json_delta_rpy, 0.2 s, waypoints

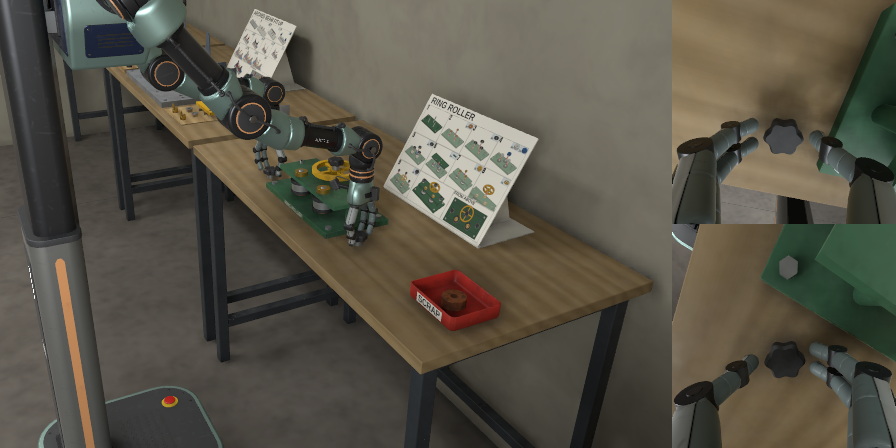R 566 -234 890, 0 0 -100, 83 55 0, 56, tips 0 -37 145, 12 36 147, -12 36 147. L 543 246 892, 0 0 -100, 22 -97 0, 55, tips 0 37 145, 12 -35 147, -12 -36 147. Base. Camera -240 -1551 1687, 44 78 -45, 88 -48 3

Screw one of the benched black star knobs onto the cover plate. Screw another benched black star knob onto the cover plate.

{"right": {"position": {"x": -0.1, "y": 0.2, "z": 0.5}, "rotation": {"roll": 0.0, "pitch": -0.1, "yaw": 0.0}, "grip": 0.45, "thumb": {"thumb_x": 0.0, "thumb_y": -0.7, "thumb_z": 0.0}, "index": {"index_x": 0.0, "index_y": 0.3, "index_z": 0.0}, "middle": {"middle_x": 0.0, "middle_y": 0.2, "middle_z": 0.0}}, "left": {"position": {"x": -1.0, "y": 0.1, "z": -0.9}, "grip": 0.45, "thumb": {"thumb_x": 0.0, "thumb_y": 0.8, "thumb_z": 0.0}, "index": {"index_x": 0.0, "index_y": -0.9, "index_z": 0.0}, "middle": {"middle_x": 0.0, "middle_y": -0.3, "middle_z": 0.0}}, "base": {"forward": -0.1, "left": 0.1, "turn_left": 0.0}}
